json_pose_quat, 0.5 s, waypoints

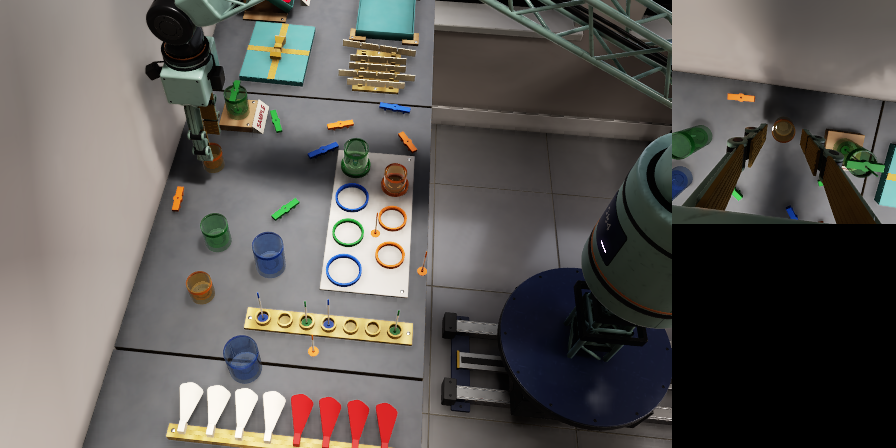R 1025 -94 912, 0 0 -100, 0 -100 0, 67. Base. Camera 650 799 1979, 5 -55 -84, -99 -10 0
{"arm": {"position": [1.025, -0.094, 0.912], "rotation": [0.001, 1.000, 0.000, 0.001], "gripper": 0.067}, "base": [0.000, 0.000, 0.000]}

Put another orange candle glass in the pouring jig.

{"arm": {"position": [1.025, -0.093, 0.891], "rotation": [0.001, 1.000, 0.000, 0.002]}}
